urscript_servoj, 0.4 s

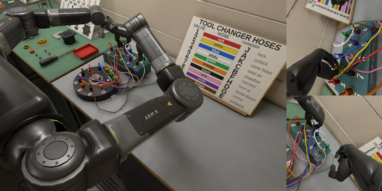R joints 80 13 -69 86 49 -82 48, 554 34 162, 0 -1 -100, 95 32 -1, 14, tips 17 26 107, 17 68 108, 6 44 75, -10 40 66, -21 39 59. L joints 87 45 -90 77 83 -42 -18, 641 245 106, 25 15 -96, -69 72 -7, 6, tips 14 -32 124, 24 -55 126, 6 -52 126, -10 -43 56, -22 -42 51. Torso joints 314. Base. Camera 17 -406 645, 53 43 -73, 64 -77 0
servoj([1.3908, 0.2238, -1.2076, 1.4968, 0.8527, -1.4373, 0.8350]) # right
rq_move(217) # right
set_thumb([0.017, 0.026, 0.107]) # right
set_index([0.017, 0.068, 0.108]) # right
set_middle([0.006, 0.044, 0.075]) # right
set_ring([-0.010, 0.040, 0.066]) # right
set_little([-0.021, 0.039, 0.059]) # right
servoj([1.5122, 0.7878, -1.5693, 1.3394, 1.4416, -0.7410, -0.3077]) # left
rq_move(238) # left
set_thumb([0.014, -0.032, 0.124]) # left
set_index([0.024, -0.055, 0.126]) # left
set_middle([0.006, -0.052, 0.126]) # left
set_ring([-0.010, -0.043, 0.056]) # left
set_little([-0.022, -0.042, 0.051]) # left
set_torso([0.314])
set_base([0.000, 0.000, 0.0000])

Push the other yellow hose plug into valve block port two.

servoj([1.3912, 0.2209, -1.2079, 1.4886, 0.8534, -1.4344, 0.8310]) # right
rq_move(216) # right
servoj([1.4800, 0.7813, -1.5714, 1.3215, 1.4349, -0.7131, -0.3194]) # left
rq_move(255) # left
set_thumb([0.017, -0.051, 0.118]) # left
set_index([0.022, -0.046, 0.122]) # left
set_middle([0.005, -0.043, 0.121]) # left
set_ring([-0.010, -0.042, 0.056]) # left
set_little([-0.021, -0.041, 0.051]) # left
set_base([0.000, 0.000, -0.0001])
